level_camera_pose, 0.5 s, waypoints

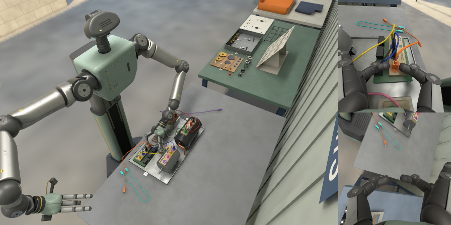R -430 925 314, 49 82 30, 87 -47 -14, 22, tips 0 -20 129, 23 103 129, 0 19 131, -23 102 129. L -172 1201 768, -53 49 -69, -78 2 62, 18, tips 0 18 129, 23 -100 132, 0 -17 130, -23 -103 129. Base. Camera 1247, -3 75 66, 100 4 0
R392731328549582530587453486022t500500500i500500500m500500500r500500500 L457800442447549431422502562018t500500500i500500500m500500500r500500500 B500500500

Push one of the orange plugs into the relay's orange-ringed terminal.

R392731329549582530587453486022 L456795441447549431422502562017i500497498m500501500r500498498
